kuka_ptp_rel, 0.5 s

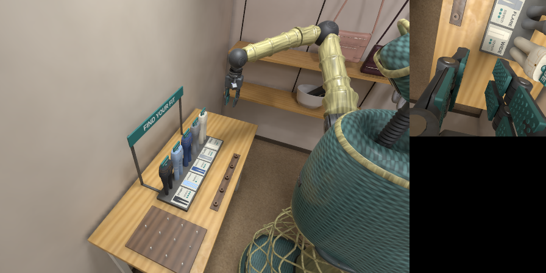R joints 160 62 26 123 -66 -79 -44, 564 -380 362, 1 0 -100, 100 -7 1, 32. Torso joints 720. Camera 413 579 963, 21 -71 -67, -95 -32 4

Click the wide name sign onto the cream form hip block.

END
